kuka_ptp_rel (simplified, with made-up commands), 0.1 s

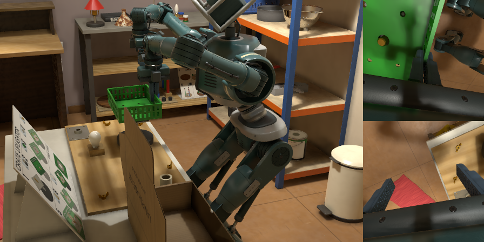R joints 145 66 -118 128 -60 96 -111, 310 -263 974, 0 0 -100, 20 98 0, 110. L joints 119 18 -99 112 -64 80 -1, 335 5 924, 0 -2 -100, -100 2 0, 4. Torso joints 253. Base. Camera 783 1568 1522, -31 -87 -39, -94 34 0

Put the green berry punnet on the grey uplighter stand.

L: PTP_REL {A1 -0.21, A2 -0.02, A3 -0.21, A4 0.16, A5 -0.31, A6 -0.25, A7 0.12}
L: GRIP(4.7)
